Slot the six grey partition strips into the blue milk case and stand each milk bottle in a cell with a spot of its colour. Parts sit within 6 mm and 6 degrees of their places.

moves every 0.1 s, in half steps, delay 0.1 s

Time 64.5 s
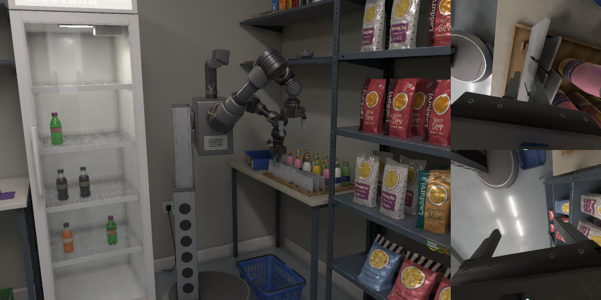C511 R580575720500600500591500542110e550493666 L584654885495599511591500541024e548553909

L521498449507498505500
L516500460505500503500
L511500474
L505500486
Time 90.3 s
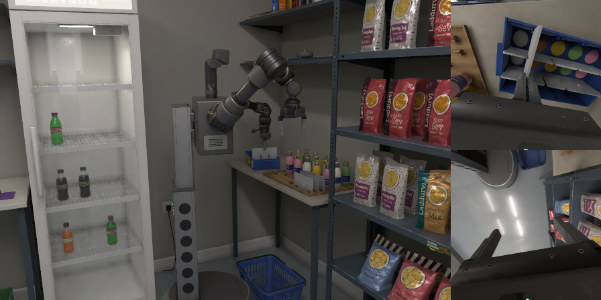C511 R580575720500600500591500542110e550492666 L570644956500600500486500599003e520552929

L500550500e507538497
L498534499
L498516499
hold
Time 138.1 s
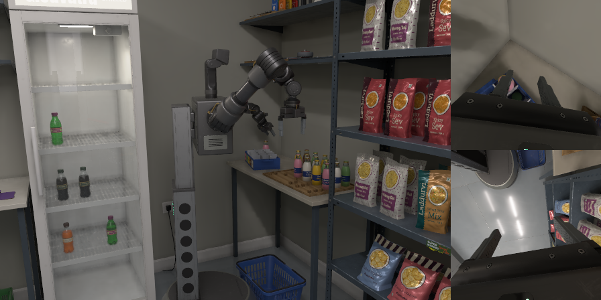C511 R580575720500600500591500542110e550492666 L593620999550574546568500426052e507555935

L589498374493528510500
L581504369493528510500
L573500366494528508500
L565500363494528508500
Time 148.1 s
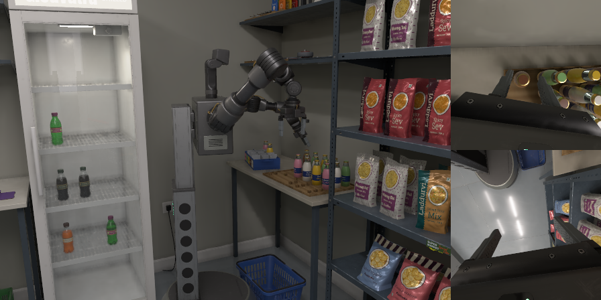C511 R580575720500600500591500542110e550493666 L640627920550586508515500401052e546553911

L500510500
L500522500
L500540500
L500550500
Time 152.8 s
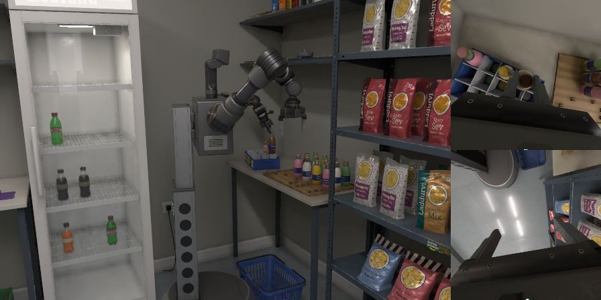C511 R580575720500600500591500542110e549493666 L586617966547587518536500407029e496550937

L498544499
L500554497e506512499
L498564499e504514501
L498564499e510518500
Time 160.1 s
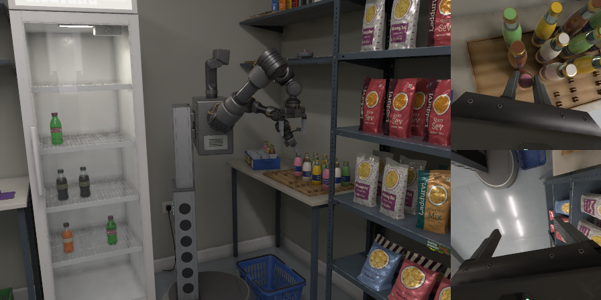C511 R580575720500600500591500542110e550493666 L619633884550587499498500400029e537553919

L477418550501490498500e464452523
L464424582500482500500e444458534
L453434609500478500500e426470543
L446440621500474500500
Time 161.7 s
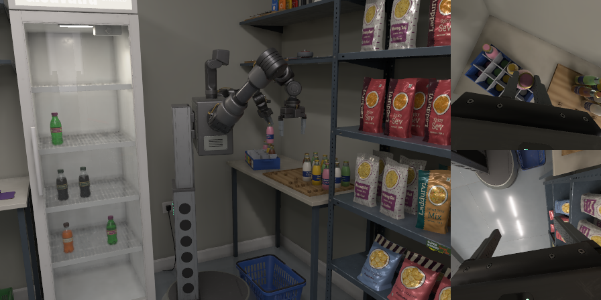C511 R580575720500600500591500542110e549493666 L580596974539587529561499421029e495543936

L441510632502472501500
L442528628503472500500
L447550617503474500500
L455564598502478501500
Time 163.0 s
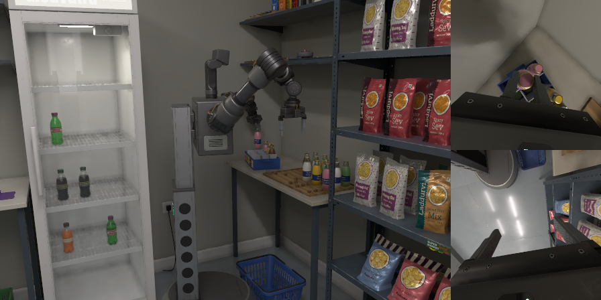C511 R580575720500600500591500542110e549493666 L563612999530587539580500439029e506549935

hold
L501496496
hold
hold
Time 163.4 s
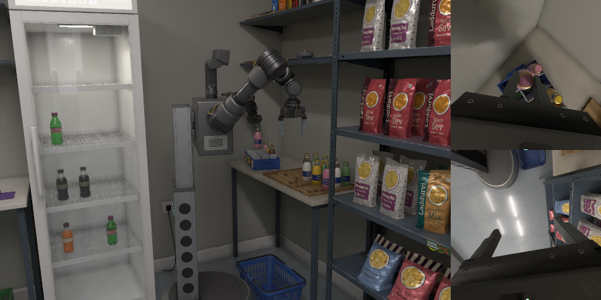C511 R580575720500600500591500542110e549493666 L564612999530587539580500439029e506549935

hold
L498506499
L498514499
L498526499
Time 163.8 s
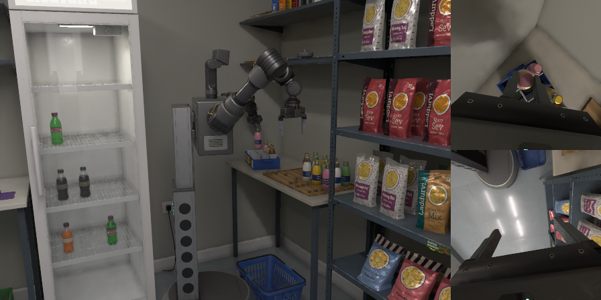C511 R580575720500600500591500542110e549493666 L564614999530587539580500439029e506550935

L501534498
L501542498500498500500
L500546497
L498554499
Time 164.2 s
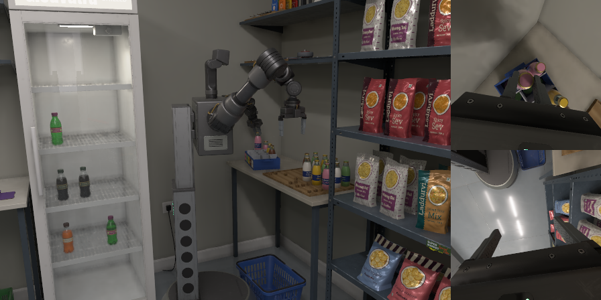C511 R580575720500600500591500542110e549493666 L564622999530587539580500440029e506554935

L498562499e506526499
L498562499e506526495
L500554497
L497538498
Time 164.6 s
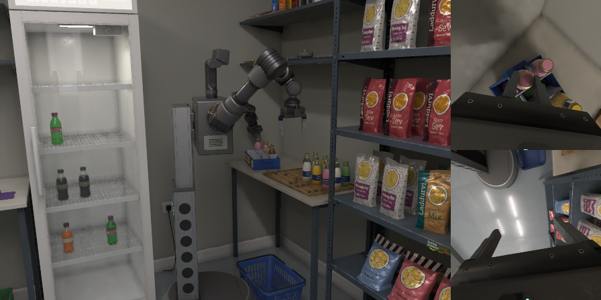C511 R580575720500600500591500542110e550493666 L564635999530587539580500440029e507559934

L500522497
hold
hold
hold
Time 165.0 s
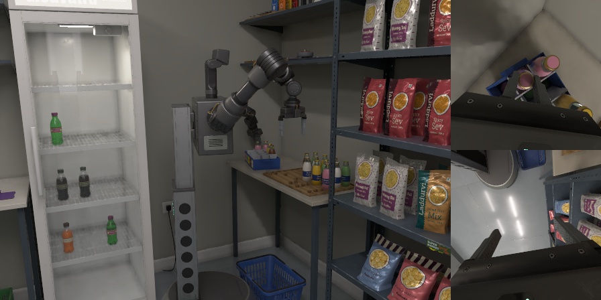C511 R580575720500600500591500542110e550493666 L564638999530587540580500440029e508561934

hold
L500500500500500500523
hold
hold
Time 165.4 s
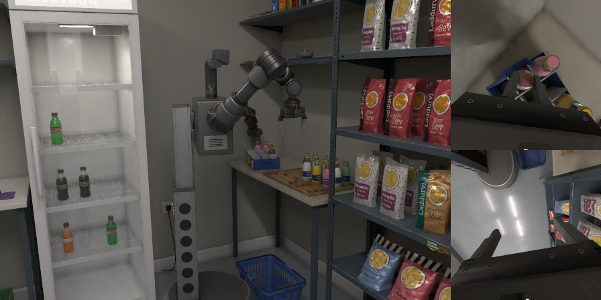C511 R580575720500600500591500542110e550493666 L564638999530587540580500440036e508561934

hold
hold
hold
L498492499
L498476499
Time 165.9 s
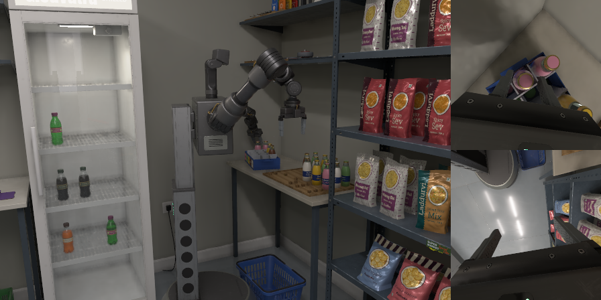C511 R580575720500600500591500542110e550493666 L564638999530587540580500440052e508561934

L509450491500502500500
L525422476500506500500
L550416450499514502500
L577432422498520503500
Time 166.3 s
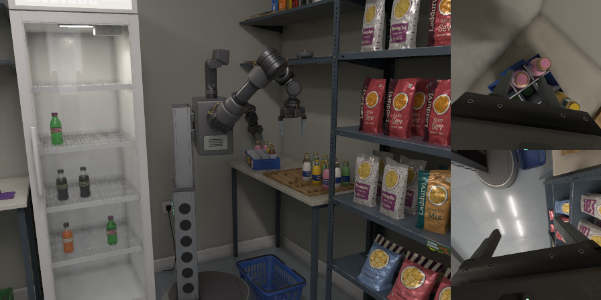C511 R580575720500600500591500542110e550493666 L567627999531587539579500438052e505554935

L598458400496526502500
L603482389496528502500
L599496384498528503500
L595502379498530503500
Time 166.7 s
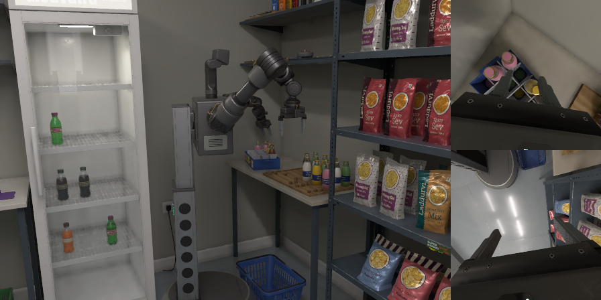C511 R580575720500600500591500542110e550493666 L585619988535588531567500425052e510550933

L591502375498530503500e547488482
L587500373495530504500
L584498371497530505500
L581500369498530503500
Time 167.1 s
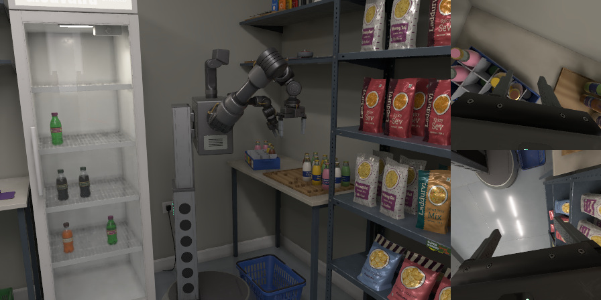C511 R580575720500600500591500542110e550493666 L603620964538590522551500414052e520548929

L576502368498528503500
L571502364498528503500
L565506363498530503500
L563512359498530503500e562496458
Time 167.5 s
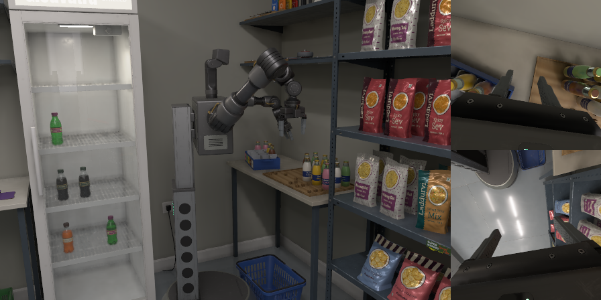C511 R580575720500600500591500542110e550493666 L617620938539591514533500406052e531548923

L558518360498530503500e561500455
L553520359499528504500e563500449
L547518361499528504500
L541518370499526504500
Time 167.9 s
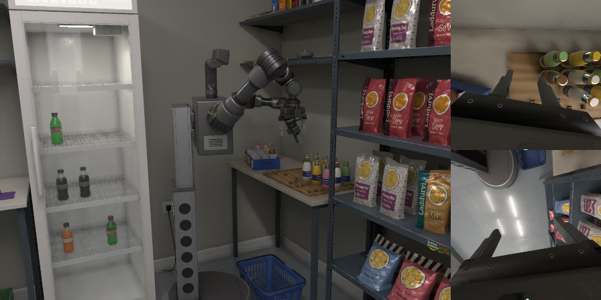C511 R580575720500600500591500542110e550493666 L629624910539592506514500401052e544548913

L531516394498520503500
L520514426499514502500
L512510459500508500500
L504506483
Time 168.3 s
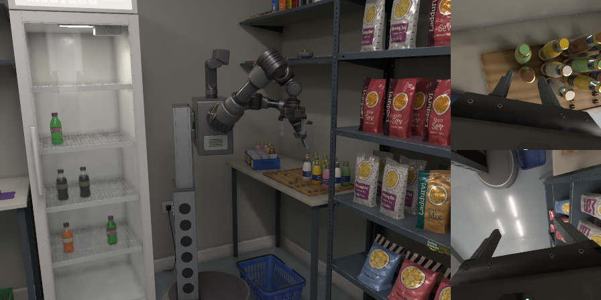C511 R580575720500600500591500542110e550493666 L634627891537593500501500400052e551549906

hold
hold
hold
hold
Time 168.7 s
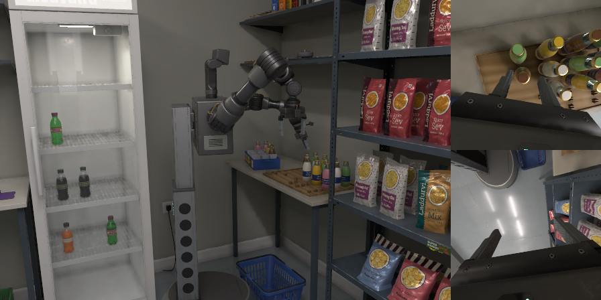C511 R580575720500600500591500542110e550493666 L635627890538593500500500400052e551549906

hold
L499500502
L498500503
hold
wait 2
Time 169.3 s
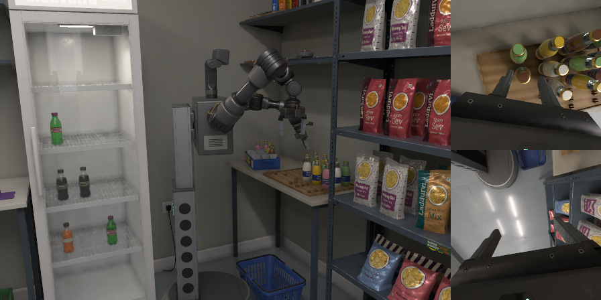C511 R580575720500600500591500542110e550493666 L634627891538593500500500400052e551550906

L500508500
L500520500
L500540500
L500552500
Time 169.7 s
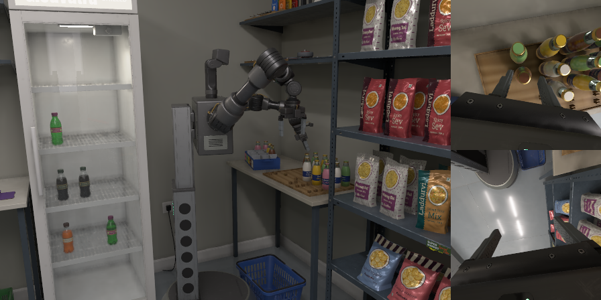C511 R580575720500600500591500542110e550493666 L635631891538593500500500400052e551552906

L498550499
L500534500
L500516500
hold
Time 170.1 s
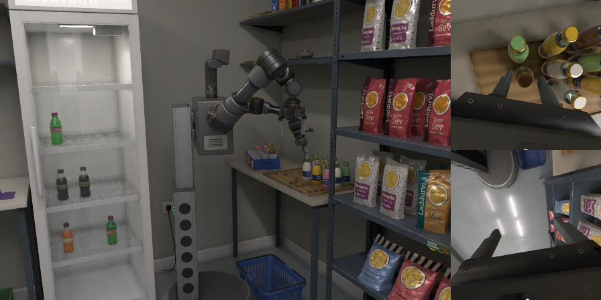C511 R580575720500600500591500542110e550493666 L634639891537593500500500400052e551556905

hold
L498500499500500500467
L500500500
hold
hold
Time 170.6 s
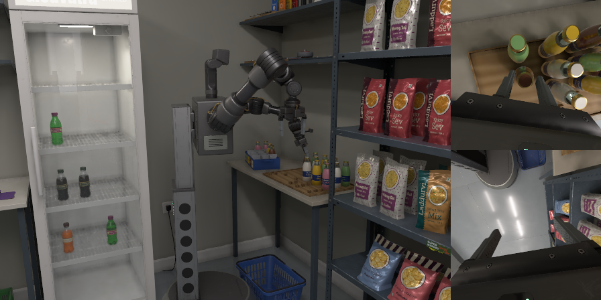C511 R580575720500600500591500542110e550493666 L634639891538593500500500400030e551556905

hold
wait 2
L500494500
L500488500
L500470500
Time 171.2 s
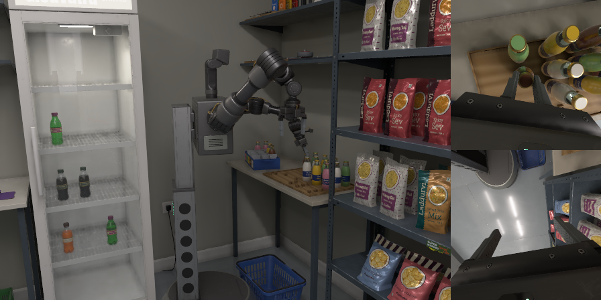C511 R580575720500600500591500542110e550493666 L634638891537593500500500400029e551556905

L497452500
L484432506500498500500
L464422516500496500500
L435422537500492500500
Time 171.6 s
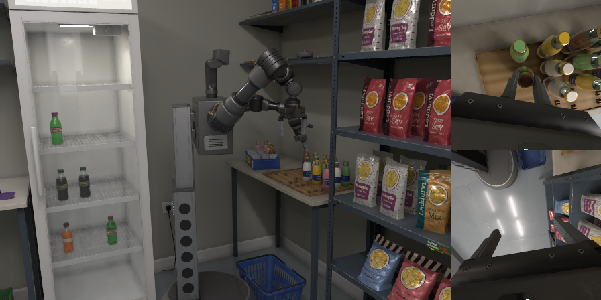C511 R580575720500600500591500542110e550493666 L632627892537593501501500400029e549550908

L408432557498488499500
L389446574498484499500e399472580
L383456582500482500500e390478576
L386462588500480500500e389484566
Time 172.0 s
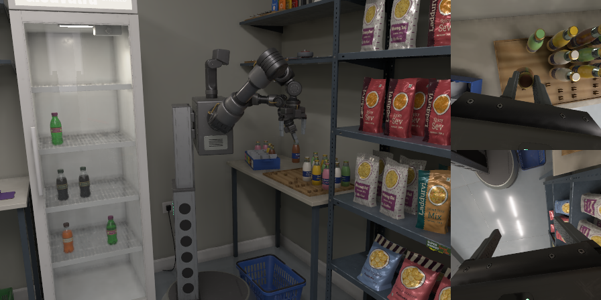C511 R580575720500600500591500542110e550493666 L612616905537593504511500401029e530544923

L393462593500480500500
L398460602500482500500
L404460608500482500500
L410464613500482500500
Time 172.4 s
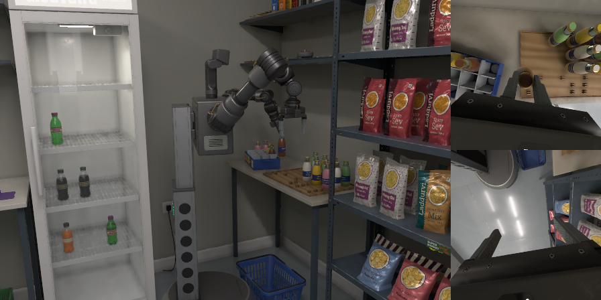C511 R580575720500600500591500542110e550493666 L593609924537593509523500403029e509543933

L414468618500480500500
L422478624500480500500
L430490627500482500500
L444514617500484500500
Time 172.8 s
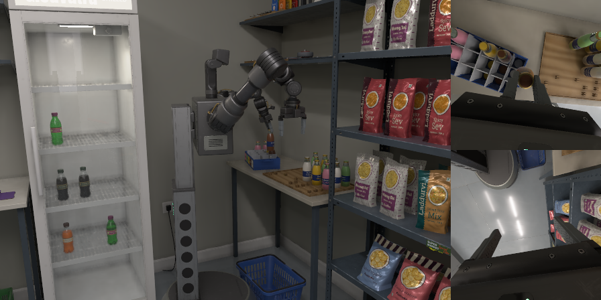C511 R580575720500600500591500542110e550493666 L577605948535593513535499406029e494546937

L454532603502486501500
L471540572502490501500
L483532542
L493518517501498498500
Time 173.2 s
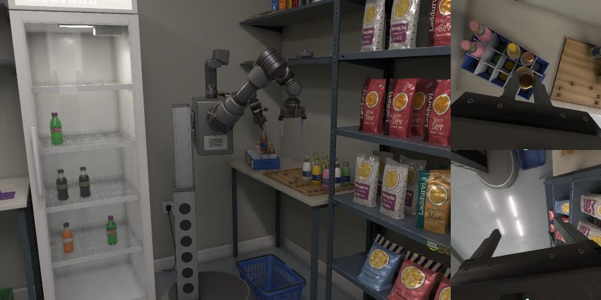C511 R580575720500600500591500542110e549493666 L571611964534593515542500409029e489549938

hold
hold
hold
hold
hold
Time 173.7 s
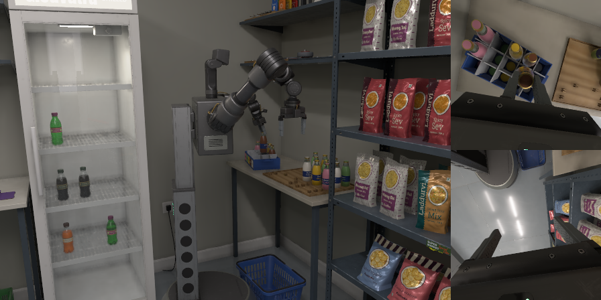C511 R580575720500600500591500542110e549493666 L570612964534593516542500409029e488550938

hold
L500496497
hold
L500496497
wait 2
L500504500
L498514499
L498526499
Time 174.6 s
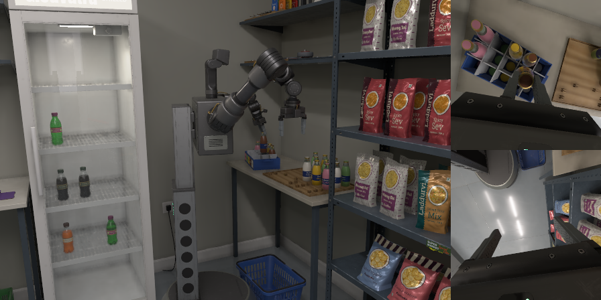C511 R580575720500600500591500542110e550493666 L571613964534593516542500409029e488550938

L498534499
L498542499e498504499
L498546499
L500554497
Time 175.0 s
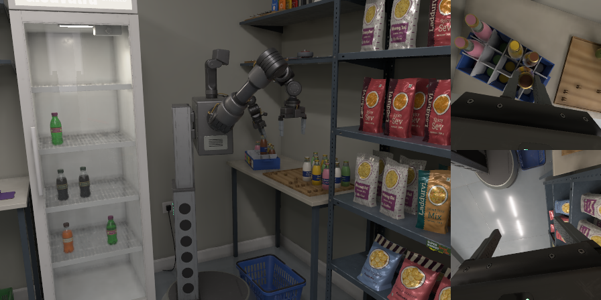C511 R580575720500600500591500542110e550493666 L570621964534593516542500409029e488551938

L500564497
L498564499
L498554499
L498538499
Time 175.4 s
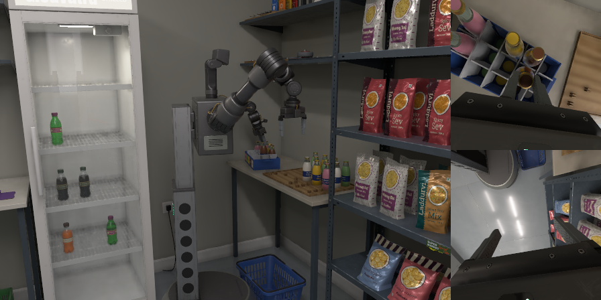C511 R580575720500600500591500542110e550493666 L571633964534593516542500409029e489554938

L497522498
hold
L500498497
hold
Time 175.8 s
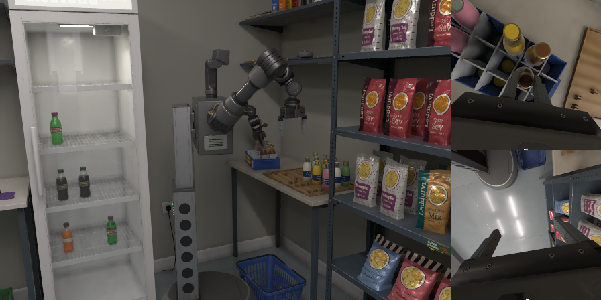C511 R580575720500600500591500542110e550493666 L570638964534593516542500409029e490555938

hold
hold
L500500500500498500523
hold
L498500499500500500500
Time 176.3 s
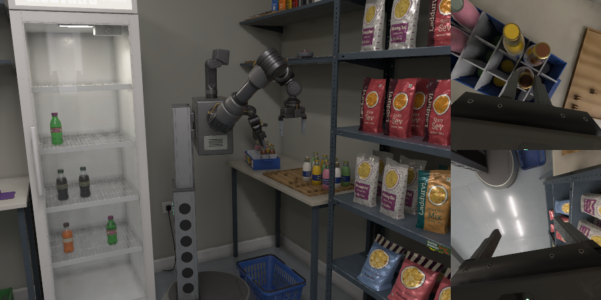C511 R580575720500600500591500542110e550493666 L570638964534593516543500410042e490555938

hold
hold
L500500500
L500492500
L500476500
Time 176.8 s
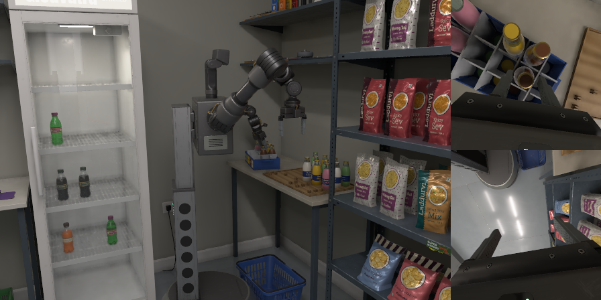C511 R580575720500600500591500542110e550493666 L570638964534593516542500409052e490555938

L507452493
L520426482500502500500
L547418462501508498500
L576428438502512497500
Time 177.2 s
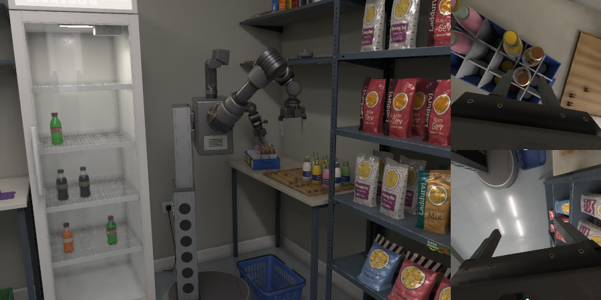C511 R580575720500600500591500542110e550493666 L573628962535593515542500409052e491552938

L599454418502516497500e572470485
L611478409502516497500
L613492406502516494500
L612498408502516494500
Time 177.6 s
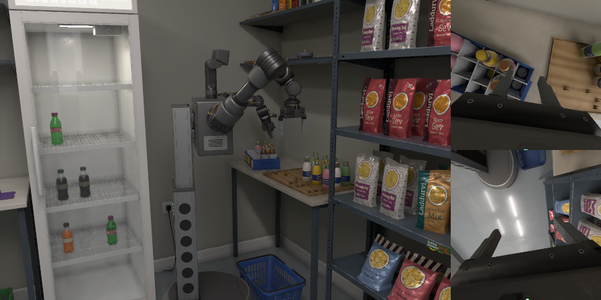C511 R580575720500600500591500542110e549493666 L592619946538591513532500405052e507548934

L609502408502518494500
L612506408502518494500
L610512406499518494500
L614514404499518494500
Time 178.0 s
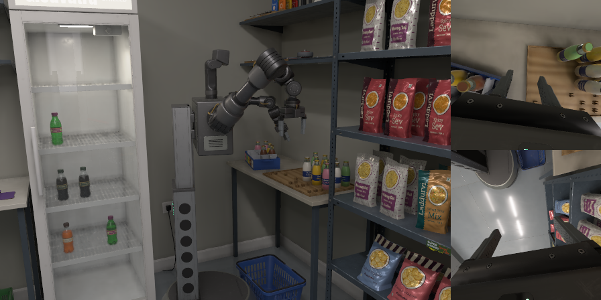C511 R580575720500600500591500542110e549493666 L614620928543590509521500402052e526548926

L610516406502516494500
L610518406502516494500
L605516410500516493500
L597514419500516493500
